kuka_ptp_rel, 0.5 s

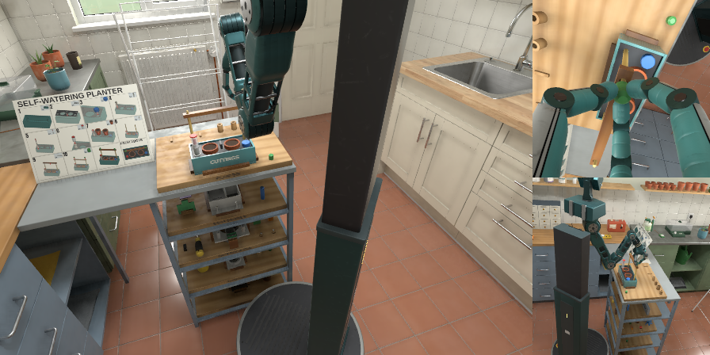R joints 43 20 134 -13 -112 -171, 339 -269 258, 3 -3 -100, -49 87 -4, 11, tips 0 -13 151, 13 7 152, -12 7 152. Torso joints 842. Base. Camera -188 588 661, 36 -71 -61, -90 -43 -4

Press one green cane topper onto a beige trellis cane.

PTP_REL {A1 -0.32, A2 -0.77, A3 -2.92, A4 -0.43, A5 1.12, A6 0.11}
GRIP(10.1)
SET_index({index_x -1.1, index_y 0.0, index_z -0.1})
SET_middle({middle_x 1.0, middle_y 0.0, middle_z -1.0})
